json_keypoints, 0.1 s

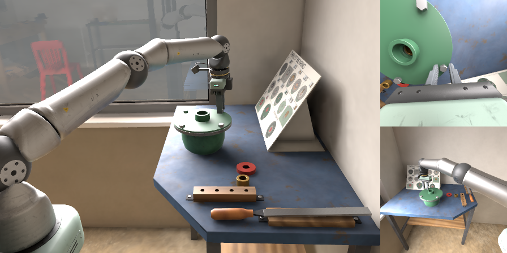R 637 -431 125, 3 -2 -100, 98 -19 3, 26. Camera -461 -428 553, 91 9 -41, 8 -100 -5
{"arm": {"points": [633.5, -428.1, 245.0, 614.0, -426.1, 124.4, 659.5, -435.1, 125.8]}}

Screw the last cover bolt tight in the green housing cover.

{"arm": {"points": [632.8, -428.2, 245.4, 613.4, -434.8, 124.9, 659.2, -427.5, 126.1]}}
